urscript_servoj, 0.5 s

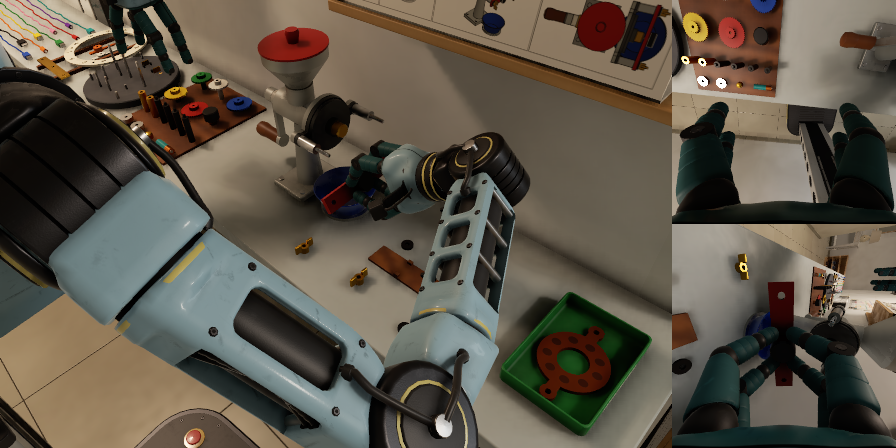R joints 13 48 -18 101 -75 71 108, 451 -160 114, 8 86 -50, 4 50 86, 7, tips 19 -13 130, 19 10 130, -19 10 130, -19 -12 131. L joints 90 65 -80 118 95 -99 142, 417 252 223, 0 0 -100, 0 -100 0, 112, tips 19 66 131, 19 -66 131, -19 -66 131, -19 66 131. Torso joints 704. Base. Camera -2 -539 595, 52 51 -69, 64 -76 -8
servoj([0.2218, 0.8426, -0.3192, 1.7580, -1.3060, 1.2438, 1.8908]) # right
rq_move(240) # right
set_thumb([0.019, -0.013, 0.130]) # right
set_index([0.019, 0.010, 0.130]) # right
set_middle([-0.019, 0.010, 0.130]) # right
set_ring([-0.019, -0.012, 0.131]) # right
servoj([1.5710, 1.1422, -1.4016, 2.0515, 1.6506, -1.7198, 2.4869]) # left
rq_move(0) # left
set_thumb([0.019, 0.066, 0.131]) # left
set_index([0.019, -0.066, 0.131]) # left
set_middle([-0.019, -0.066, 0.131]) # left
set_ring([-0.019, 0.066, 0.131]) # left
set_torso([0.704])
set_base([0.000, 0.000, 0.0000])

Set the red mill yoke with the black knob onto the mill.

servoj([0.2408, 0.6491, -0.2308, 1.4788, -1.0178, 1.3475, 1.6219]) # right
rq_move(255) # right
set_thumb([0.019, 0.000, 0.124]) # right
set_index([0.019, -0.012, 0.119]) # right
set_middle([-0.019, -0.011, 0.119]) # right
set_ring([-0.019, 0.011, 0.119]) # right
set_base([0.000, 0.000, -0.0001])
